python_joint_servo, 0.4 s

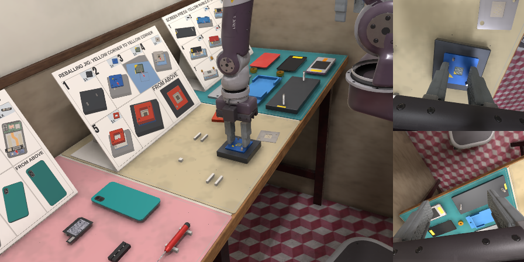R joints -7 -13 27 121 0 45 7, 312 -158 272, 0 0 -100, 0 100 0, 94. L joints 17 31 37 103 1 9 87, 365 280 40, 0 0 -100, -96 -26 0, 34. Torso joints 742. Base. Camera -209 881 570, 67 -54 -51, -67 -73 -11
right.servo_j([-0.122, -0.225, 0.475, 2.108, 0.000, 0.785, 0.123])
right.gripper.move(0.094)
left.servo_j([0.293, 0.546, 0.642, 1.802, 0.019, 0.155, 1.525])
left.gripper.move(0.034)
torso.move(0.742)
base.move(0.000, 0.000, 0.000)

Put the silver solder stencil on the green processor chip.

left.servo_j([0.292, 0.537, 0.639, 1.808, 0.018, 0.161, 1.526])
